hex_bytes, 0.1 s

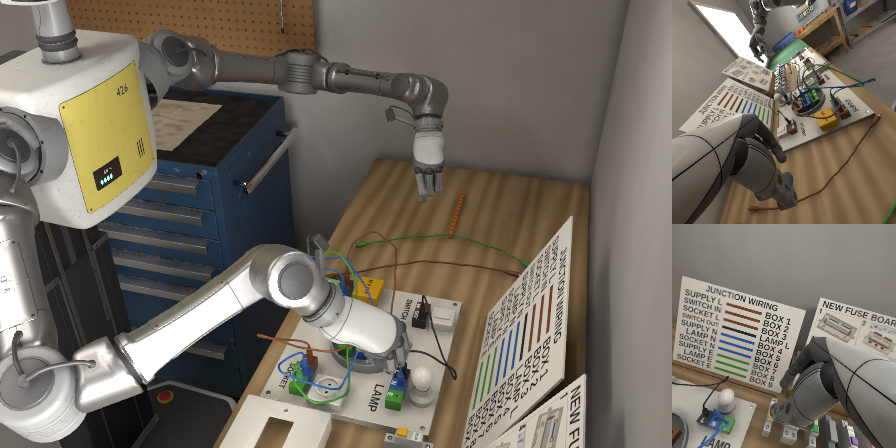R 50 736 739, 14 93 33, 92 0 -40, 14, tips 15 29 134, 16 72 136, 7 47 80, -11 43 71. L 172 808 1301, 2 100 -6, 4 6 100, 6, tips 17 -34 122, 19 -67 124, 6 -47 80, -11 -43 72. Base. Camera 966, -2 56 83, 100 3 0

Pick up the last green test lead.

800800800800800800DD98008008008008008008008008008008008007C48CB8D57DC8097E7F0E800800800800800800800800800800800800800800800
